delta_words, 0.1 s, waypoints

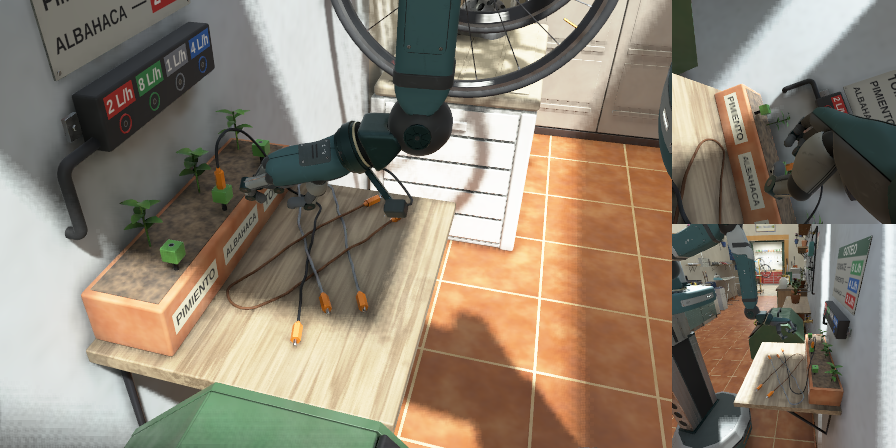R -96 466 713, -41 82 40, -91 -35 -22, 16, tips 17 25 106, 17 69 108, 6 43 74. Base. Camera 619, -1 58 82, 100 2 0

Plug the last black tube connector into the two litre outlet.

R right 12 down 9 near 23 tipnear 16 cw 8 tipright 4 open 1t500500500i500500500m500500499 B500500500
